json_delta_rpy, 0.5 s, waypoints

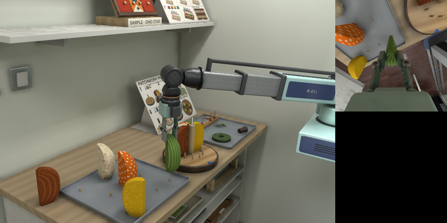R 533 534 193, 0 1 -100, -47 -88 -1, 30. Base. Camera -81 1462 661, 53 -79 -32, -82 -56 2

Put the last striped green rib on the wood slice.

{"arm": {"position": {"x": -8.1, "y": -149.5, "z": 9.2}, "rotation": {"roll": -0.1, "pitch": 0.4, "yaw": -20.8}, "grip": 0.00}, "base": {"forward": -0.2, "left": 0.0, "turn_left": 0.0}}
